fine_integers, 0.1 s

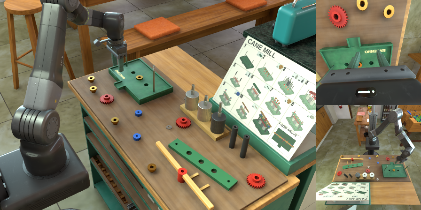R 529 323 102, 0 -1 -100, 0 100 -1, 50. Base. Camera -90 -961 1019, 43 65 -63, 84 -54 1
52881,32336,10224,-3,31396,-84,4986,0,0,0

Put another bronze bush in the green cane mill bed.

48338,35265,10335,1,31425,-50,4985,2,8,2
